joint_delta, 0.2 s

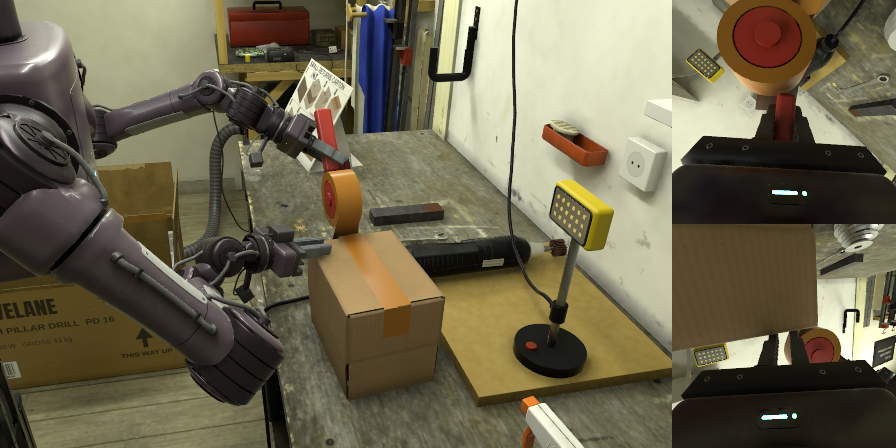R joints 42 13 -105 95 72 -47 28, 495 91 201, 94 26 -23, -26 97 2, 15. L joints 7 50 -3 118 -45 -25 109, 578 230 308, 79 -37 -49, 1 80 -60, 22. Torso joints 930. Base. Camera 191 -799 765, 31 82 -48, 94 -34 1

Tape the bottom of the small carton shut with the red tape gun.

R498504502500487492509499 L494498510498499516512478 B500500500
